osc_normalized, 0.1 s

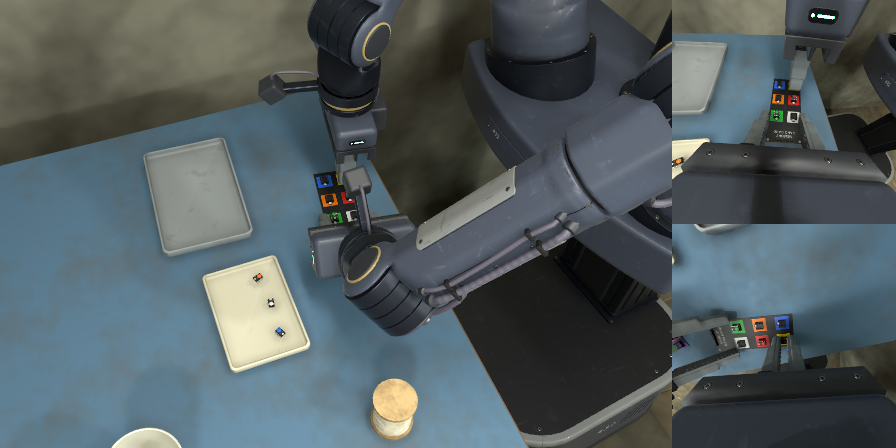R 426 -78 819, 0 0 -100, -29 -96 0, 9. L 464 -6 816, -23 -79 -57, -96 28 0, 42. Camera 736 463 1511, -30 -53 -79, -88 47 1

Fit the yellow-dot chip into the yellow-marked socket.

[0.000, 0.000, 0.000, 0.000, 0.000, 0.000, 0.56, 0.000, 0.000, 0.000, 0.000, 0.000, 0.000, 0.24]
